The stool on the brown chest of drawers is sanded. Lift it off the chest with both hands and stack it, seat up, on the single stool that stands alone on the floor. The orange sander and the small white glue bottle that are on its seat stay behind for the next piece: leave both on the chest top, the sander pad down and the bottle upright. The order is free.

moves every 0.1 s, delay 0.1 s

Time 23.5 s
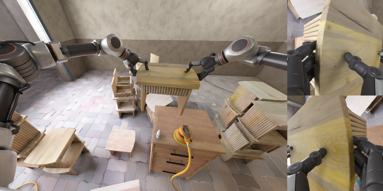C539 R572567389448571548576564489033t500473643i523533646m500524645r477520645e642532286 L501567400563571532577437489035t500527643i523467647m500475645r477478646e404528326

B497569494
B498571494
B497572494
B496572494
B496572494
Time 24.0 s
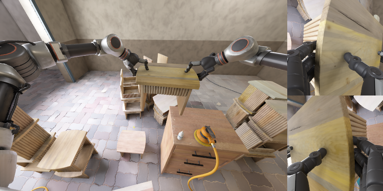C539 R572567389448571548576564489033t500473643i523533646m500524645r477520645e642532285 L501567399563571532577437489035t500527643i523467647m500475645r477478646e404528326

B496571495
B496570495
B495569494
B495567494
B496564495
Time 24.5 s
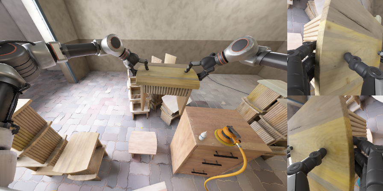C539 R572567389448571548576564489033t500473643i523533646m500524645r477520645e642532285 L502567399563571532577437489035t500527643i523467647m500475645r477478646e404528326

Lt500479494i500518495m500517496 B495561495
B495558495
B495554496
L503492495501500506500 B495550496
B496546496
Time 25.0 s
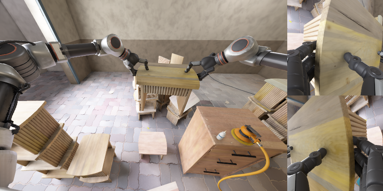C539 R572567389448571548576564489033t500473643i523533646m500524645r477520645e641532285 L502567399563571532577437489035t500527643i523467647m500474646r477478646e403528327

B496541497
L504493496 B496536497
B497530497
B498525498
Rt500521494r500488497 B498519499
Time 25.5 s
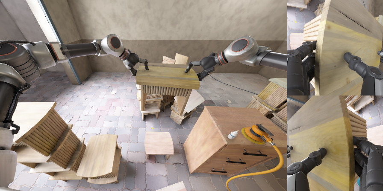C539 R572567389448571548576564489033t500473643i523533646m500524645r477520645e640532286 L502567400563571532577437489035t500527643i523467646m500475646r477478646e402528327

B498513499
B499507499
hold
hold
hold
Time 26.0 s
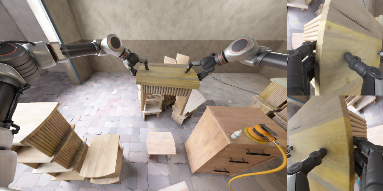C539 R572567389448571548576564489033t500473643i523533646m500524645r477520645e639532286 L501567400563571532577437489035t500527643i523467646m500474646r477478646e401528327

hold
hold
hold
R496494496 L502494495
R497498496e493494503 L503498495i500519494r500517494e510493500
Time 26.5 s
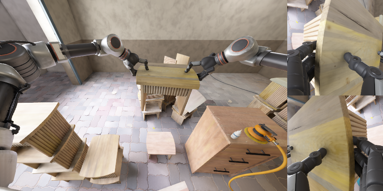C539 R572567389448570548576564489033t500473643i523533646m500524645r477520645e639532285 L502567400563571532577437489035t500527643i523467646m500474646r477478646e401528327

R497503497e493499503 L503502496e510498500
R496507497e493503503 L502507496e510503499
R495510497i500479493e493507503 L502510496e510506499
R495514497e493510504 L502515496e509509500
R496517497e494510504 L502517496e509509500
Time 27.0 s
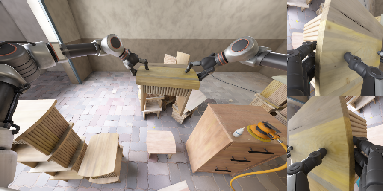C539 R572567389448570548576564489033t500473643i523532646m500524645r477520645e639531285 L501567399563571531577437489035t500527643i523467646m500475646r477478645e400527327

R496517497e494509503 L502517495e509508500
R496514497e493508503 L503514495e510507500
R496512497e493507503 L503511496e510506500
R496510496e493506503 L502510495e510505499
R496511496e493507503 L502511495e510506499
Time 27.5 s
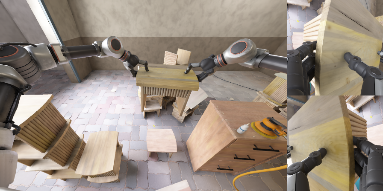C539 R572569389447570548576564489033t500473643i523532646m500524645r477520645e639532285 L501569400563571532577437489035t500527643i523467646m500475646r477478645e400529327

R496513497e493508503 L502513496e510508500
R496512497e493507503 L502512496e510507500
R496511497e493506503 L502511496e510506499
R496512497e493507503 L502512496e510507499
R496513497e493509504 L502513496e510508500
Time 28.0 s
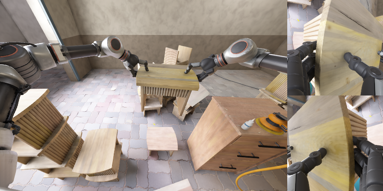C539 R572569389447570548576564489033t500473643i523532646m500524645r477520645e639532285 L501569399563571531577437489035t500527643i523467646m500475646r477478645e400528327

R496512497e493508503 L503512496e510507500
R496511497e493506503 L503511496e510506499
R496512497e493507503 L502512496e510506499
R496513497e493508503 L502513495e510507499
R496513497e493508503 L502513496e510508499
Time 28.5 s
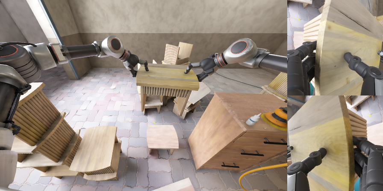C539 R572569389447570548576564489033t500473643i523532646m500524645r477520645e639532286 L501569400563571531577437489035t500527643i523467646m500475646r477478645e400528327

R496513497e493509503 L503513496t500480495r500516495e510508500
R496512497e493508503 L503512496e510507500
R496512497e493507503 L502512496e510506500
R495512497e493506503 L502512496e510506499
R495512497e492507503 L502512496e510506499
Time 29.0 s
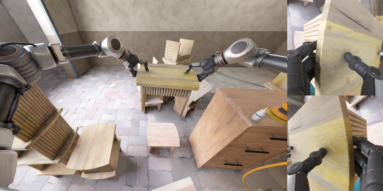C539 R572569389447570548576564489033t500473643i523532646m500524645r477520645e639532286 L501569399563571531576436489035t500527643i523467646m500475646r477479645e400528327

R496512498e492508503 L503512496e510507499
R496511498e492508503 L503511496e511507500
R496508497e492506503 L503508496e511505499
R496503497e492501503 L503503496e511500499
R496498497 L502498496
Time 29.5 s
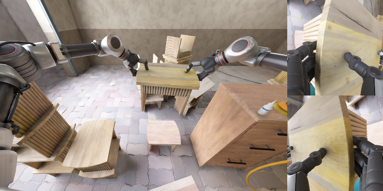C539 R572567389447570548576564489033t500473643i523532646m500524645r477520645e639531285 L501567399563571531576436489035t500527643i523467646m500475646r477479645e400528327

Rt500524490i500482496m500485496
hold
hold
R496493498
hold
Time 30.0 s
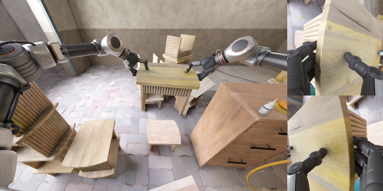C539 R572567389448570548576564489033t500474643i523533646m500525646r477520645e639532286 L501567399563571531576436489034t500528644i523467646m500475646r477479645e400529327

R496495497 L503495497
R497502498 L503502497
R498511499 L504511497
R499518501500499494500 L505519497501498506500
R500524501500498494500t500523492m500483495r500487496 L506524497
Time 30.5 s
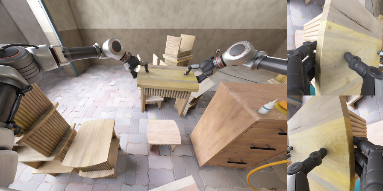C539 R573572390448570548576564489033t500474642i523533647m500525646r477520645e639534286 L502572400563571532577436489034t500528644i523467646m500475646r477479645e400531328

R500529501 L506530497502498506500
R500535502499499494500 L506536497
R501541503500498494500 L507541497501498506500e515502507
R502546503500498494500 L508546497501498506500
R502548503499498494500e493516511 L508547497501498506500
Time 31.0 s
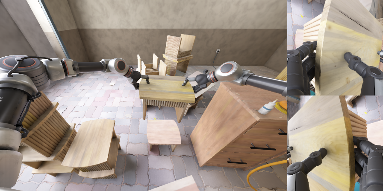C539 R575595392446570547576564492033t500474642i523533647m500525646r477520645e640546288 L504595400562571533577436492034t500528644i523467646m500475646r477479645e401539330

R501548504499498494500e492515511 L508548497501497506500
R501548504500498494500e492519512 L508548498
R502548504500498494500e490522511 L508548498501498506500t500475490i500515497m500515496r500513496
R502549504500498494500e488522513 L508548498501498506500
R502549504500498494500e487522511 L508548499501498506500
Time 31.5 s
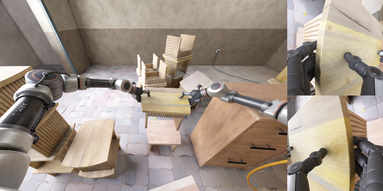C539 R578625395444570544577564495033t500474642i523533647m500525646r477520645e638563291 L507625400561571536577436495034t500527643i523467646m500475646r477479645e406553334

R502548505500498494500 L508548499501498506500
R503547505500498494500 L509547499501498506500
R504545505500498494500 L511546499501498506500t500477491i500517496m500517496r500514496
R507541504 L513542499501498506500
R510535502 L517535498
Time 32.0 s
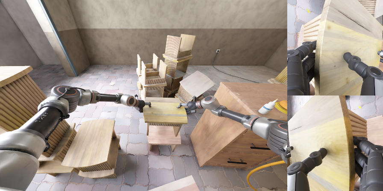C539 R582655397443570542577564497033t500474642i523533647m500525646r477520645e630584295 L510655400559571538577437498035t500527643i523466647m500474646r477478645e414572336

R514524500 L520528499
R515517500 L520521499
R513513500500500494500 L519515499
R510509501 L515508499
R507504501 L512503499
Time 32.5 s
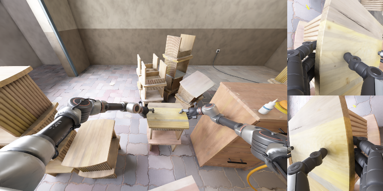C539 R590670397442570542577564498032t500475642i523533647m500525646r477520645e623596295 L518671399559571539577437498035t500527643i523466647m500474646r477478645e424588334

R502499501 L508498500
hold
hold
hold
R499498503 L505499501
